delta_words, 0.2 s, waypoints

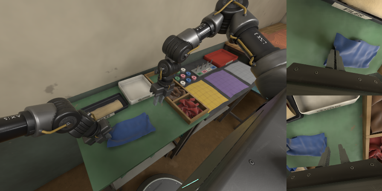R 100 513 428, -11 99 -8, 83 13 54, 26. L -141 592 269, 27 94 21, 79 -34 51, 3. Base. Camera 615, 3 74 67, 100 -5 0

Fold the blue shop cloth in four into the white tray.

R left 40 down 48 near 36 tipaway 3 cw 10 tipright 5 open 3 L right 0 tipright 1 open 3 B501500500
